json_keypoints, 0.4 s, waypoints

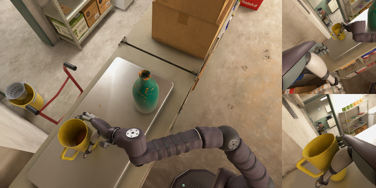R 832 58 1397, 55 67 -50, 79 -61 4, 114, tips 15 -32 134, 21 116 136, 4 117 137, -13 117 132, -29 118 114. L 456 195 1587, 0 0 -100, -100 0 0, 114, tips 15 24 137, 21 -109 141, 4 -109 140, -13 -110 136, -28 -111 118. Camera 522 43 2123, 24 -34 -91, -86 -51 -4
{"right": {"points": [766.1, -23.1, 1456.8, 779.2, 98.9, 1394.9, 884.9, 16.5, 1400.0], "thumb": [15.2, -31.5, 133.5], "index": [20.6, 116.4, 136.4], "middle": [4.3, 117.1, 136.8], "ring": [-12.5, 117.4, 132.3], "little": [-29.0, 117.6, 113.8]}, "left": {"points": [456.3, 195.2, 1707.5, 388.9, 195.2, 1587.6, 523.1, 195.2, 1587.3], "thumb": [15.1, 24.4, 137.4], "index": [21.0, -109.2, 140.6], "middle": [4.0, -109.3, 140.5], "ring": [-12.5, -110.0, 135.9], "little": [-28.1, -111.1, 118.1]}}

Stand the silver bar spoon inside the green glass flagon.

{"right": {"points": [739.3, -41.6, 1565.5, 762.9, 76.9, 1500.0, 857.9, -18.0, 1500.0], "thumb": [15.3, -33.5, 132.5], "index": [20.6, 118.5, 135.4], "middle": [4.4, 117.3, 136.0], "ring": [-12.5, 119.4, 130.3], "little": [-29.0, 119.6, 112.8]}, "left": {"points": [456.1, 195.3, 1707.5, 388.8, 195.3, 1587.6, 523.0, 195.3, 1587.4]}}
